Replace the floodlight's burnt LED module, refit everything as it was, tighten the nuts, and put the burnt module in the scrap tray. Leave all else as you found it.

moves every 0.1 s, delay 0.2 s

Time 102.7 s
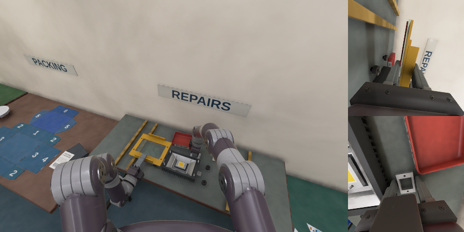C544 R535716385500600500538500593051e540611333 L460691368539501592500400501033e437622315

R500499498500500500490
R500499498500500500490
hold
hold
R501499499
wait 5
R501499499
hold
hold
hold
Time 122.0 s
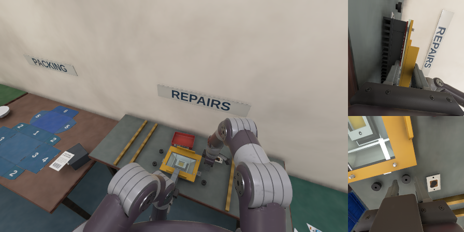C544 R550708362500600501545500589043e548590326 L503700350538500592500400500033e486632302

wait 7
L499499499501500499520
hold
hold
hold
L497499493
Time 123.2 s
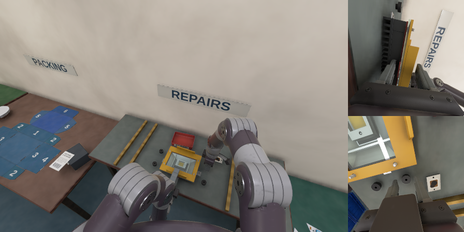C544 R550708362500600501545499589043e548590327 L503701351538500592500400500053e486632302

L493498483
L489497481492499491500
L486496487479498477500
L484496493470495467491
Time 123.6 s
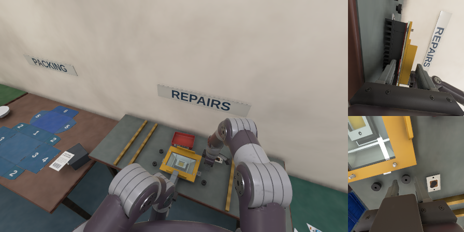C544 R550708362500600501545500589043e548590326 L501700346538501592498400502053e486632300

L481496498467491463500
L480495501467488463500
L479495502467485463500
L478496503468481464500
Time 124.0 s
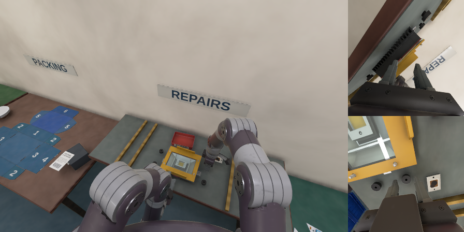C544 R550708362500600501545500589043e548590327 L494699344535525591449424540044e484619302

L477496504469478465500
L477496505470475467500
L477497505471471469500
L478497506473470472500
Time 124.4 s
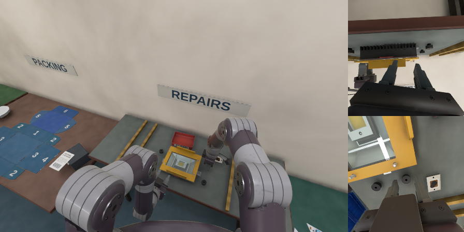C544 R550708362500600501545500589043e549590327 L485697346528550582410485540044e474602308

L478497508474470476500
L478498510474471482500
L478499512475474489500
L480500515475476493500
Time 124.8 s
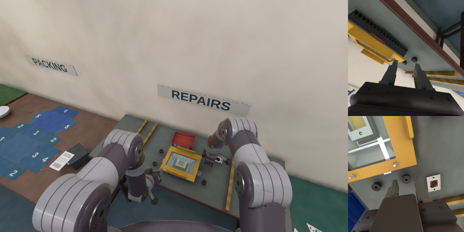C544 R550708362500600501545500589043e549590327 L475696349518573566405531492044e466586311

L484501518475477495500
L490503520474478496500
L497505523474478498500
L503509525475479500500
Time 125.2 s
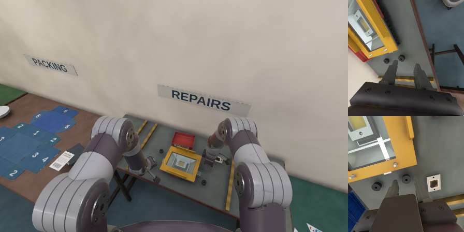C544 R550708362500600501545499589043e549590327 L468697357507592539421529446044e461577314

Re500501499 L510516525476482501500e509530534
L510520518483488501500
L505522507493495501500
L500517499499499500500
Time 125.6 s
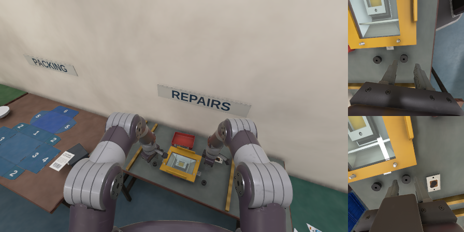C544 R550709362500600501545499589043e549591326 L470702367501600507439507421044e463584327

hold
L499500498
hold
hold
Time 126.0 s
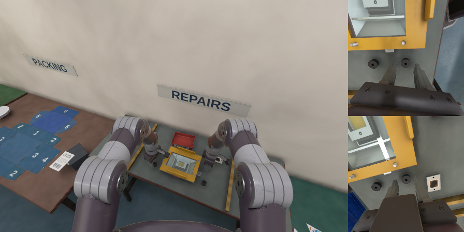C544 R550709362500600501545499589043e549591326 L471709369500600501443501418044e464592330

hold
hold
hold
hold
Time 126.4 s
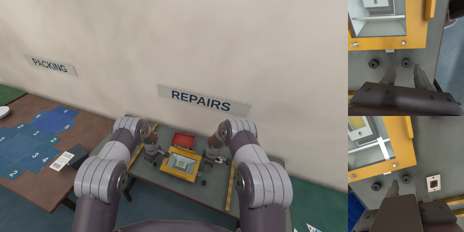C544 R550709362500600501545500589043e548591326 L471710369500600501443501418044e464592330

hold
L500499498
hold
hold
R500506499 L500506499
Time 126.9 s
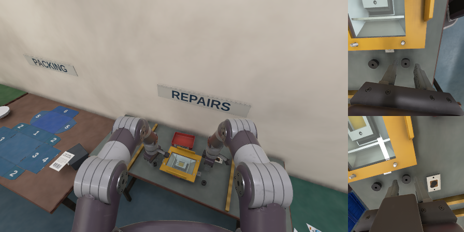C544 R550709362500600501545499589043e549591326 L471709368500600501443501418044e464592330

R500512500 L500513499
R500514500 L500515499
R500512499 L500513499
R500507499 L500508499
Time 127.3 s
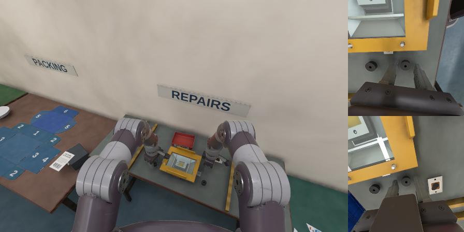C544 R550713362500600500545500589043e549594327 L471713369500600501443501418044e465595331

hold
R500499498
R500499498500500500460 L500498499500500500460
R500499499500500500460 L500499499500500500460
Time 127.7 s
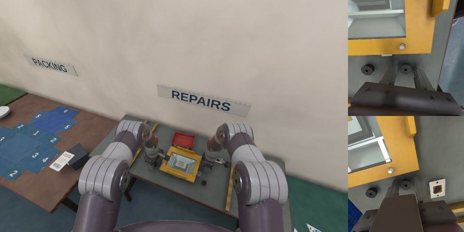C544 R550716362500600501545500589043e549597327 L471717368500600501443501418044e465598332

R500499499500500500465 L500500499500500500460
L500500499500500500490
L500500499500500500490
L500500499500500500490
hold
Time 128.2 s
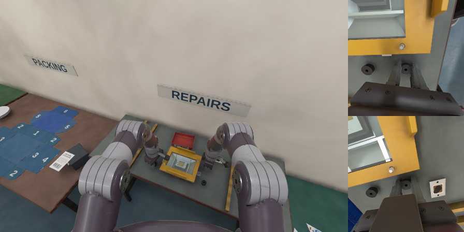C544 R550716362500600500545500589027e549597328 L471716369500600501443501418026e465598332

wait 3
R500491499500491500500 L500492499500493500500
R500481499500479500500 L500483499500484500500
R499473499500466500500 L500473498500473500500
R499468499500456499500 L500467498500463499500
R499465499500452499500 L500465498500458499500
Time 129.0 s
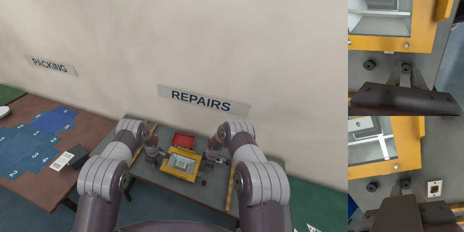C544 R550713362500600500536500593027e549593326 L471714368500600501450501414026e465595331

R497468499499451499500 L503467497500456500500
R488478502499450499500 L513477494499456500500
R477489506500450500500 L523488491499456499500
R471496509500450500500 L529496489500457499500
